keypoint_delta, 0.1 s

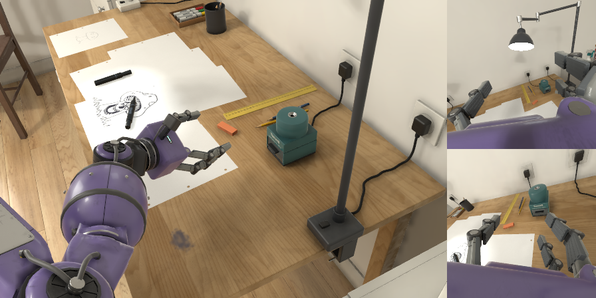R -89 598 697, 61 37 70, 48 53 -70, 91. L -415 235 870, 98 7 20, 20 -2 -98, 128. Camera 768, -5 68 73, 100 8 0

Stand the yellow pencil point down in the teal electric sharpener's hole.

R522496543524518483488519484 L500500500500500500500501500
